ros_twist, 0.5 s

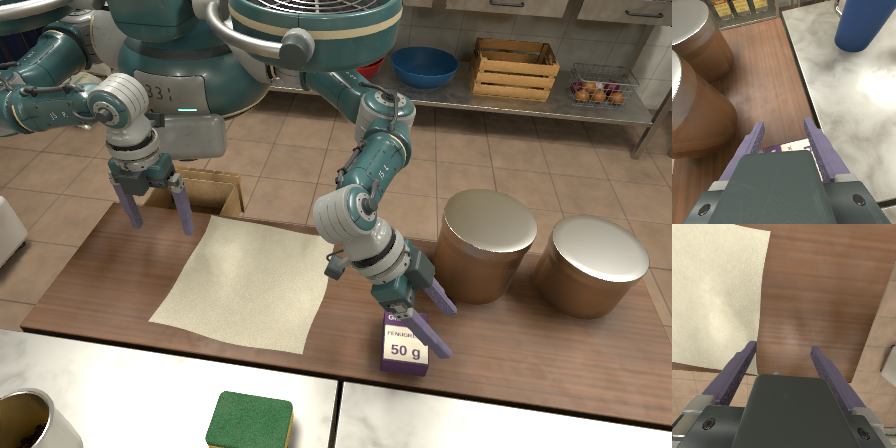R 295 17 900, 0 0 -100, 0 -100 0, 80. L 429 483 911, 7 64 -76, 99 -14 -2, 58. Camera 776 370 1432, -70 -9 -70, -15 99 3

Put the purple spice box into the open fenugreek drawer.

right_twist: {linear: {x: 0.000, y: 0.000, z: 0.000}, angular: {x: 0.00, y: 0.00, z: 0.00}}
right_gripper: {position: 0.080}
left_twist: {linear: {x: -0.009, y: -0.020, z: 0.013}, angular: {x: -0.12, y: 0.10, z: -0.71}}
left_gripper: {position: 0.080}
